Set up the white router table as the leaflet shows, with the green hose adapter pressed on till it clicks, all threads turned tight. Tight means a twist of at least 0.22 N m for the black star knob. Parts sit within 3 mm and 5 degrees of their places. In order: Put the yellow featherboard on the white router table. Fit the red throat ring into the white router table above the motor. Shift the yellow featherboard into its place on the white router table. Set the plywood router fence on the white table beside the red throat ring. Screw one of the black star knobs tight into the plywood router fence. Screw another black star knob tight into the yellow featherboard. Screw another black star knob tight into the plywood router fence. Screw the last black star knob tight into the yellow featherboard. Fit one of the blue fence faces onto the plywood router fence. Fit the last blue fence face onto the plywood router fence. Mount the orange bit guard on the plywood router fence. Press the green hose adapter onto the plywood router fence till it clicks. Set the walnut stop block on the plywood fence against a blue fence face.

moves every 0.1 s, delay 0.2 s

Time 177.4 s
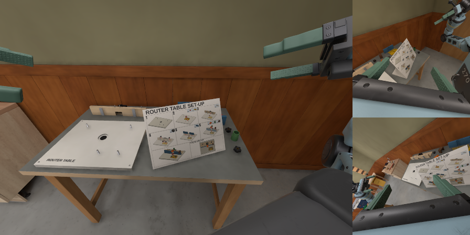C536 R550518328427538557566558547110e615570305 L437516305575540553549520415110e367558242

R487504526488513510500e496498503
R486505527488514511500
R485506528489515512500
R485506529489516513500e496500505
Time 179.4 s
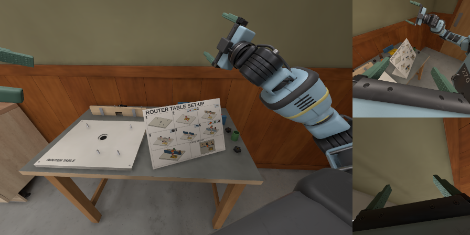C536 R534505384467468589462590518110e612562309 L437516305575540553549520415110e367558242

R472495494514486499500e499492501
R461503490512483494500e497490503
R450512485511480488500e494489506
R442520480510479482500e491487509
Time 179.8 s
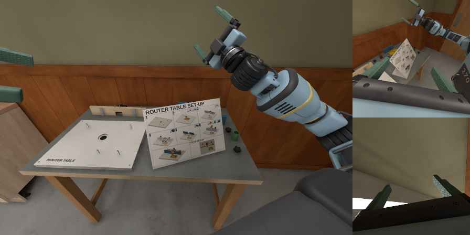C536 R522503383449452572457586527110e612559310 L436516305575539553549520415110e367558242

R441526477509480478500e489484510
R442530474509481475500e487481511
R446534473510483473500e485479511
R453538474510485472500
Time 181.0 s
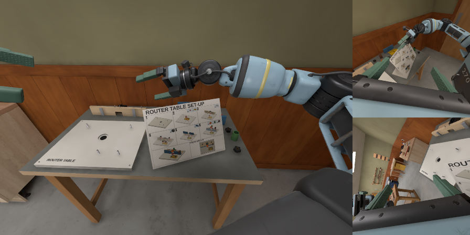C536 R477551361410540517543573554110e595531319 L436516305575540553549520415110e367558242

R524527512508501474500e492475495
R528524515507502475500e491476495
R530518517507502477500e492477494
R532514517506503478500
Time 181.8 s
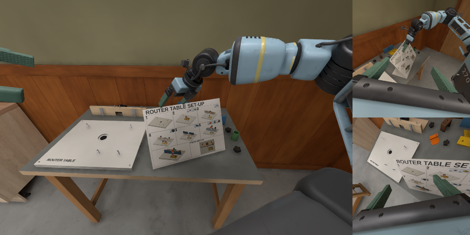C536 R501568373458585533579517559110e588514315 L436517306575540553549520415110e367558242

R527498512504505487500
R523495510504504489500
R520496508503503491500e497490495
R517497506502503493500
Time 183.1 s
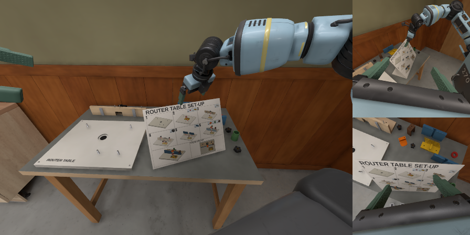C536 R519566380487589544586488550110e587506311 L437516305575540553549520415110e367558242

B520499505
B532499507
B543499509
B551499511
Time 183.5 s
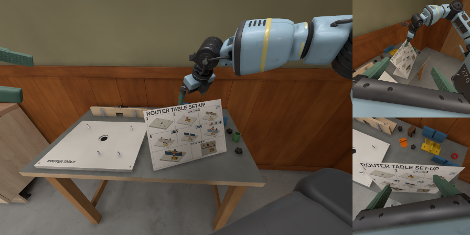C535 R519565381487589544586488550110e586506315 L437516305575539553549521415110e366558245

B557499513
B561499514
B565499514
B565499514
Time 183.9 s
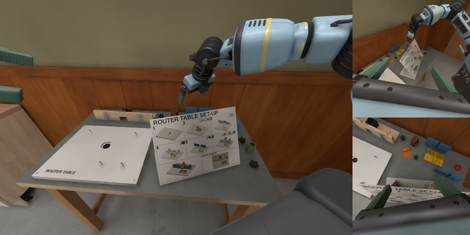C536 R519566380487589544586488550110e585506315 L437516305575540553549520415110e366558245

B563499514
B559499513
B553499512
B547499510
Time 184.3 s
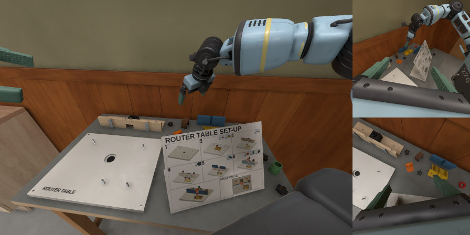C536 R519566380487589543586488550110e586505314 L437517305575540553549520415110e366558244

B538499508
B528500506
B517500504
hold
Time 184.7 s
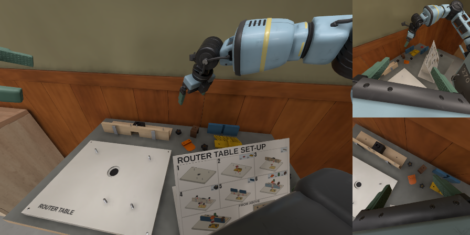C536 R519566380487589543586488550110e587505312 L437517305575540553549520415110e367558242

hold
hold
hold
hold
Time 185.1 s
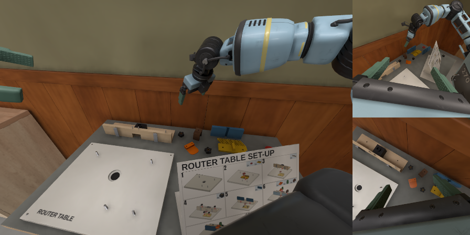C536 R519565380487589544586488550110e587506311 L437516305575540553549520415110e367558242

hold
hold
hold
R510505500501491495500e510510502
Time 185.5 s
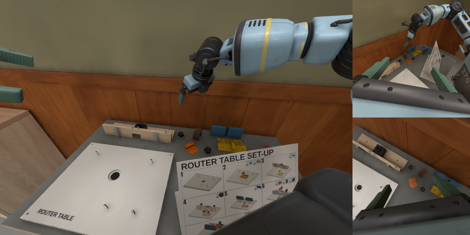C536 R519566380487589543586488550110e587506311 L437516305575540553549520415110e367558242

R520510501501480489497e520524506
R529514501501472484500e526530505
R536515501502466481477
R539511501502463480500
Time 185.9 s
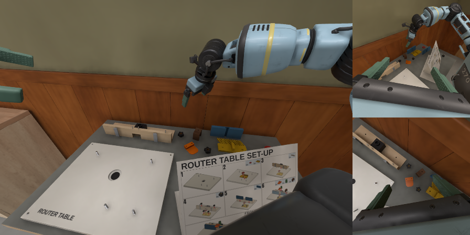C536 R525568380488590542572479566107e594514313 L437516305575539553549520415110e367558242

R539507501502463479461
R538504501502463479500
R538502502502462480473e521515492
R538500502501462481500
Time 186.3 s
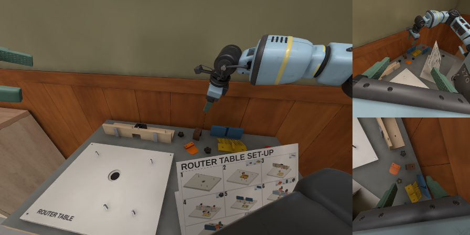C536 R542573380494592539518462591062e605519309 L437516305575539553549520415110e367558242

R539501501500462480500
R539505501499462481500
R537512501498462483500
R531529501494467487500
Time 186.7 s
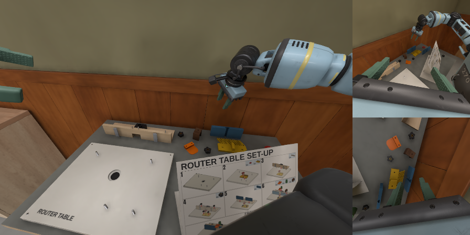C536 R559574381499593537456466583043e613526305 L437516305575540553549520415110e367558242

R525545500490473491500
R520553499489477495500
R517553498489480496500
R517554498488481496500
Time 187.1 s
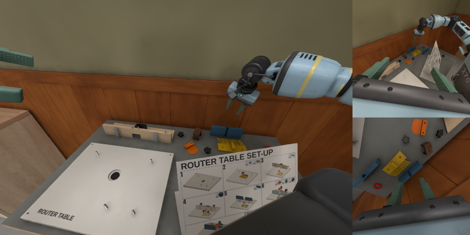C536 R572589380499597526418484555043e617533304 L437516305575540553549520415110e367558242

R516554498488481497500
R515551498489482497500
R514545498491485497500
R509534499494490498500
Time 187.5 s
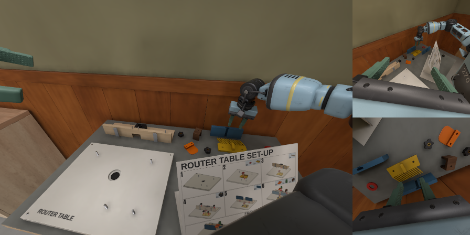C536 R580612379498600508405496531043e613540309 L437516305575540553549520415110e367558242

R503523500
R501511500500499500500
hold
hold
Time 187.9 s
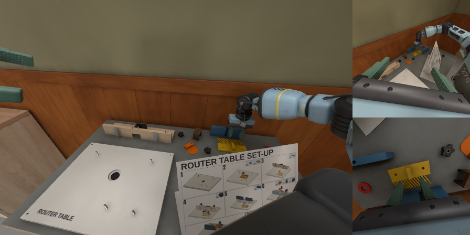C536 R583626378500600500402500520043e610545312 L437516305575540553549520415110e367558242

hold
R502514500
R504529500
R504535500
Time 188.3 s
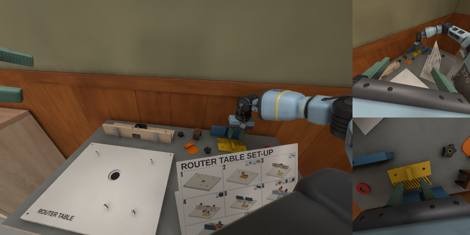C536 R583626379500600500402500519043e610546312 L437516305575540553549520415110e367558242

R502531500
R501526500
R500521500
R499511500
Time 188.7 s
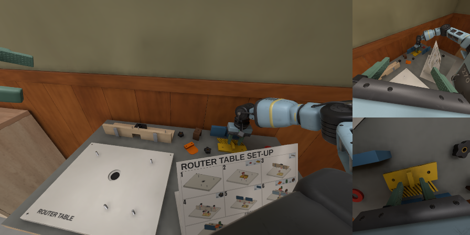C536 R585640378500600500402500519043e607552314 L437516305575540553549520415110e367558242

hold
hold
R500500500500500500463
hold
R500500500
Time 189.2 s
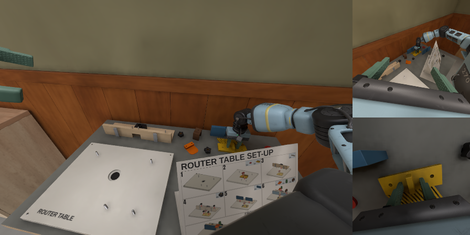C536 R585645378500600500402500519043e606553315 L437516305575540553549520415110e367558242

hold
hold
hold
hold
hold
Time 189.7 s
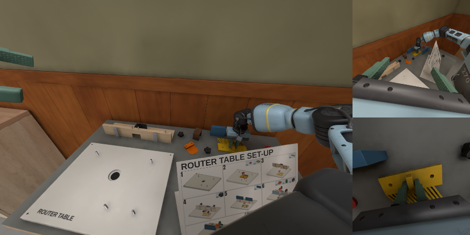C536 R585645378500600500402500519013e606553315 L437516305575540553549520415110e367558242

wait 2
R499485500
R496470499501500500500
R482463497505500501500
R467467493508500501500e509481493
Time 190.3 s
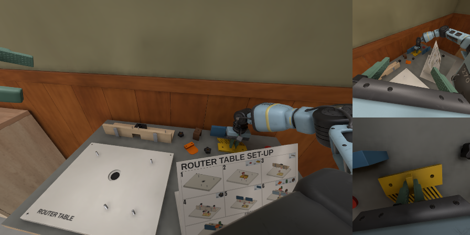C536 R584640378500600500402500519013e608550313 L437516305575540553549520415110e367558242

R454477492510500502500e503485497
R447490491511500502500e496492502
R444496489512500503500e491495506
R444497487511499503500e487495509
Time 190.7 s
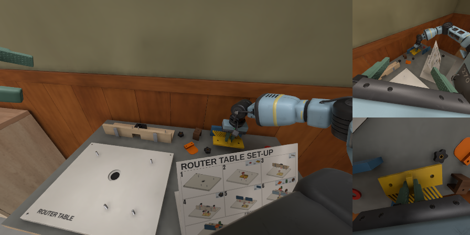C536 R568629376499599513402496519013e610544312 L437516305575540553549520415110e367558242

R445498484509499503500e483497512
R446498482507500503500e479498513
R446497480504500504500e476498514
R447497477502499504500e473498514
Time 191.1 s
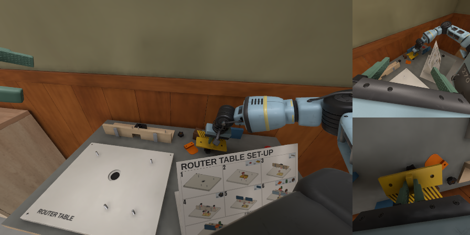C536 R544628371495596529402490517013e602543317 L437516305575540553549520415110e367558242

R449499474500499504500e471500514
R449496474499499504500e470499513
R449498472498499504500e467500513
R449499472497499504500e465501512
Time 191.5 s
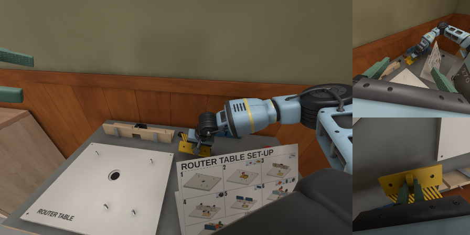C536 R520626361489594532403484516013e590542323 L437516305575540553549520415110e367558242

R451498472497499503500e463501510
R453498471497499502500e462501508
R455498470496499501500e461501506
R457498470495499500500e460502504
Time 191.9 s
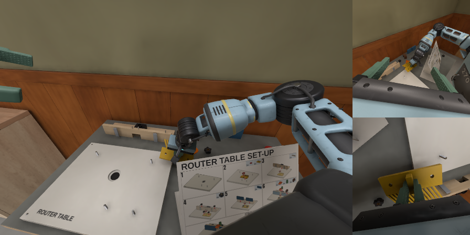C536 R498626349484595528403480515013e574542328 L437516305575540553549520415110e367558242

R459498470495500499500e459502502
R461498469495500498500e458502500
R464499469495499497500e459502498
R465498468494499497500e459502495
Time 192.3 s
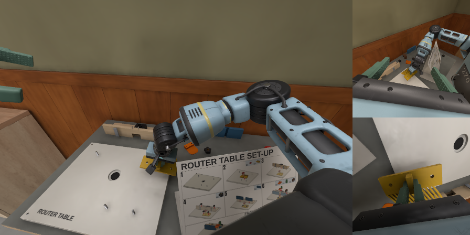C536 R479625336485597521403481516013e555543329 L437516305575540553549520415110e367558242

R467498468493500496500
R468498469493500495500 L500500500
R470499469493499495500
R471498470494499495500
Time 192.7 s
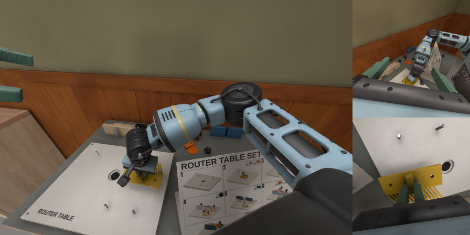C536 R463624323490599511402489518013e537545326 L437516305575540553549520415110e367558242

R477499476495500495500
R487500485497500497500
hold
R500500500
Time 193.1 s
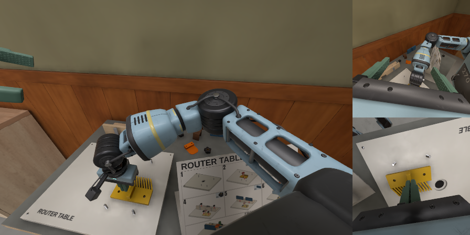C536 R452624312498600502402498517001e525547322 L437517305575540553549520415110e367558242

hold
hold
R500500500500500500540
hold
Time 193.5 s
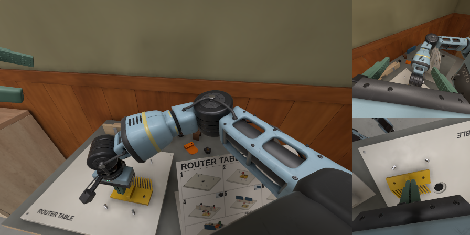C536 R451624311498600502402498517001e524547322 L436516305575540553549520415110e367558242

R500500500
hold
hold
hold
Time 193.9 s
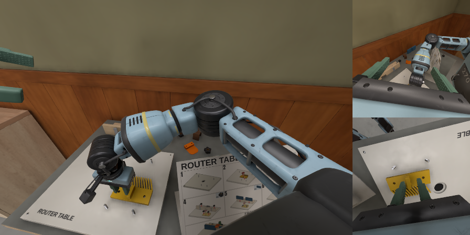C536 R451624311498600502402498517041e524547322 L436516305575540553549520415110e367558242

hold
R500496500
R500492500
R500493500
hold
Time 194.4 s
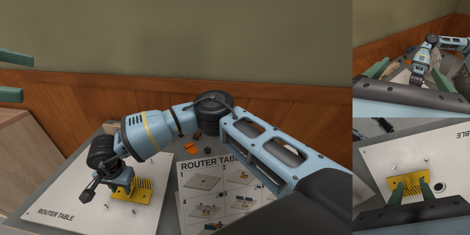C536 R451622311498600502402498517041e524546322 L436516305575540553549520415110e367558242

hold
R500488500
R500474500
R500462500
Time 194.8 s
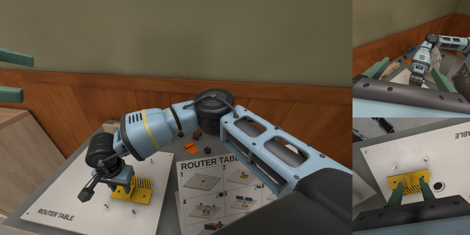C536 R451620311498600502402498517041e525545322 L436517305575540553549520415110e367558242

R501458500
R501457501
R500462500
R500472500
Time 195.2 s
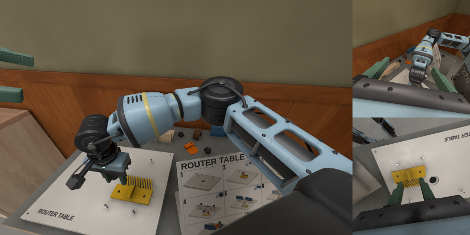C536 R451602311498600502402497517041e527536322 L436516305575539553549520415110e367558242

R500482500
R500491500
hold
hold
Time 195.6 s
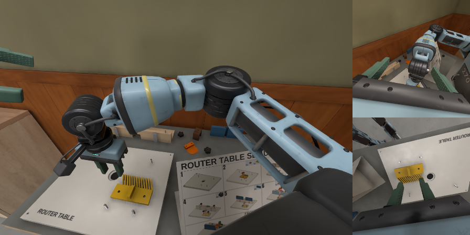C536 R451593311498600502402497517041e527531321 L436517305575540553549520415110e367558242

hold
B500499496
B502497484
B504495467
B506492452
B507490441
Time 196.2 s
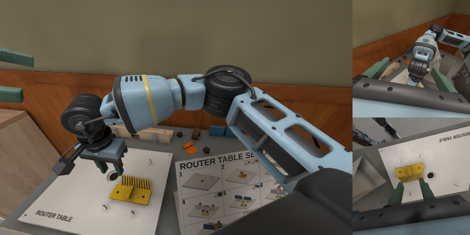C536 R451593311498600502402498517041e530531322 L436516305575539553549520415110e368558245

B507489436
B507489434
B507490438
B506491446
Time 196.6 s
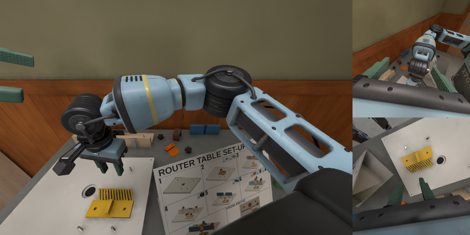C536 R451593311498600502402497517041e530531321 L437517305575540553549520415110e368558246

B504493459
B502496475
B502498489
B506496486
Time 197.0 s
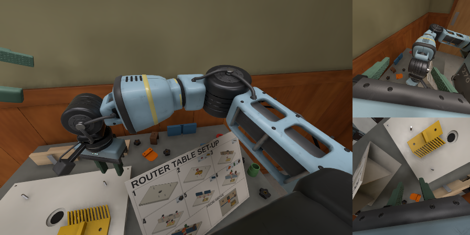C536 R451593311497600501402497517041e528531320 L437517305575540553549520415110e367558242

B512490470
B517485455
B518484451
R502500503500500500500 B515487461
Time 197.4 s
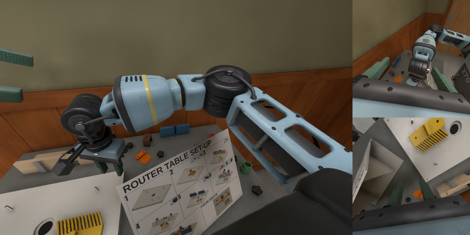C535 R452593311498600502402498517041e531532323 L436516305575539553549521415110e369558248

B508493479
hold
hold
R499500498
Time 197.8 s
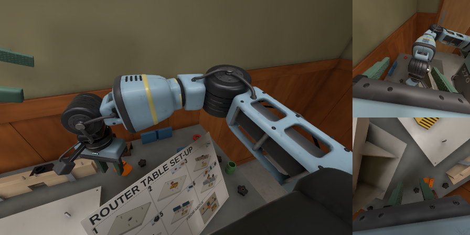C536 R451593311498600502402497517041e527531320 L437517305575540552549520415110e367558241

hold
hold
hold
hold
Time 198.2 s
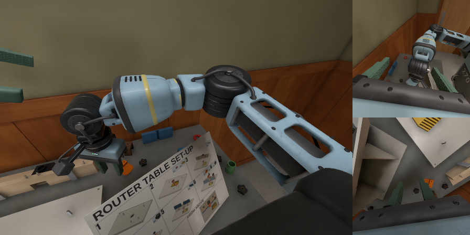C536 R451593311498600502402498517041e527531321 L436517305575540553549520415110e367558242

hold
hold
R506503514502509504500
R511507529504519509500
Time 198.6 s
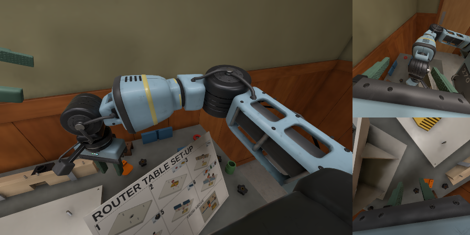C536 R451593311498600502402498517041e527531321 L437516305575539553549520415110e367558242

R517510542505527514500
R521511549505532516506
R524509552505534515500
R526508553504535514510
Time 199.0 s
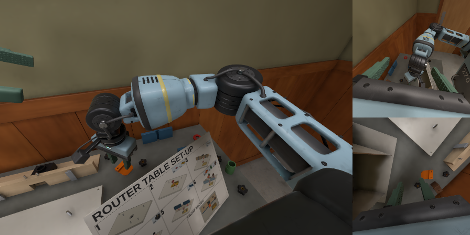C536 R457596325485598511413481546043e543533326 L436516305575539553549520415110e367558242

R529506551502535512500
R532504550500535510513
R535501548498534509500
R537500546496533508508e529503499
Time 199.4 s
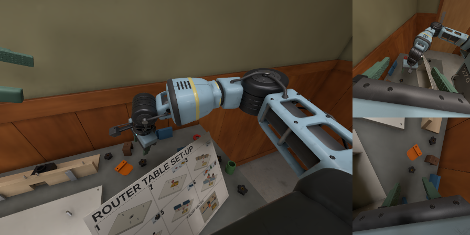C536 R470599347476593527453465581064e559536328 L436516305575539553549520415110e367558242

R540500544496533508500e528502498
R541500542496533508500e527504497
R544500539496534509500e527505497
R545499537497534509500
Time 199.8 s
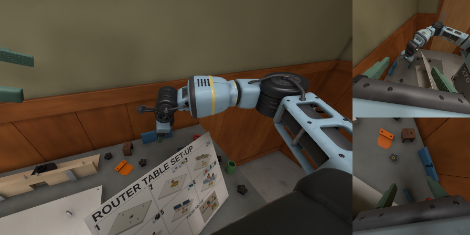C536 R487600367480592534504466594078e572538328 L436517305575539553549520415110e367558242

R547505535497534509500
R548510532496534510500
R547518528495534510500
R544526525495533509500
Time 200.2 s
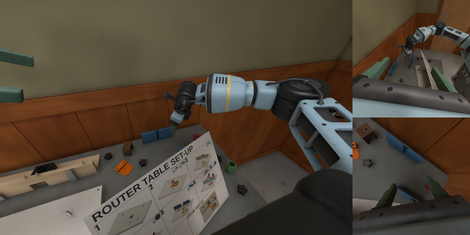C536 R508601382486592538555475580078e584541325 L436516305575539553549520415110e367558242

R541534522495531508500
R539538518495529508500e510515497
R536537516495527508500
R533535514496524507500
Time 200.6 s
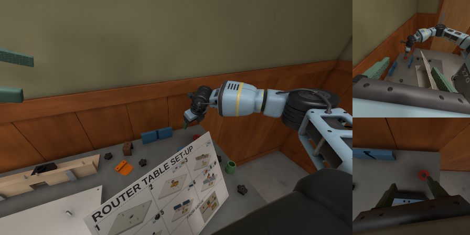C536 R528614392492593536589490545078e590549324 L436516305575540553549520415110e367558242

R521529508497515504500
R509521504499507502500
R501511501
hold
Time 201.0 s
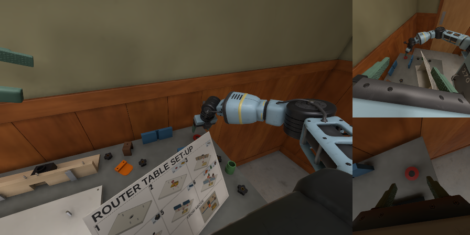C536 R540628396494594533598500517078e591555323 L437516305575540553549520415110e367558242

hold
R500500500
R500502501
R497513507
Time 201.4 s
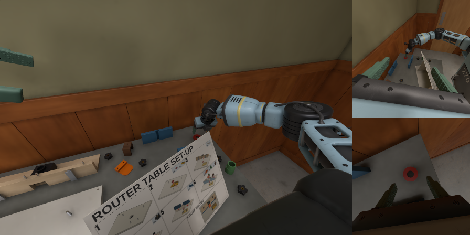C536 R540630396494594534599500516078e591555323 L437516305575540553549520415110e367558242

R495524512
R495529513
R496527512
R497524510
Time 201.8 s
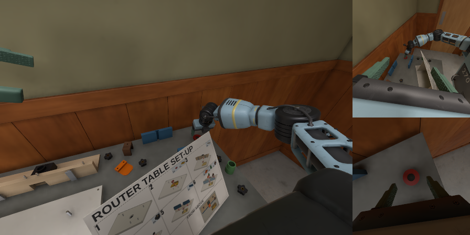C536 R539638400494594534599500517078e585560325 L437517305575540553549520415110e367558242

R499518507
R500510504
hold
hold
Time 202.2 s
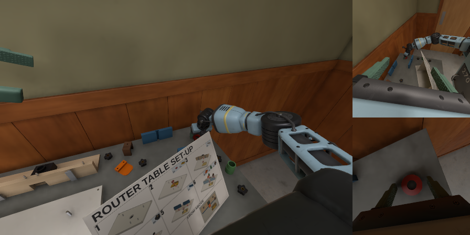C536 R538646404494594534599500517078e579566325 L437516305575540553549520415110e367558242

R500500500500500500466
R500500500
hold
hold
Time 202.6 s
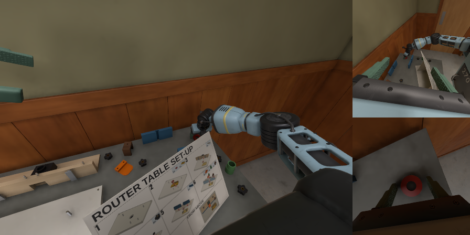C536 R538647404494594534599500517062e579566326 L437516305575540553549520415110e367558242

hold
hold
hold
R500500500500500500490
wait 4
R500488500
R500474500
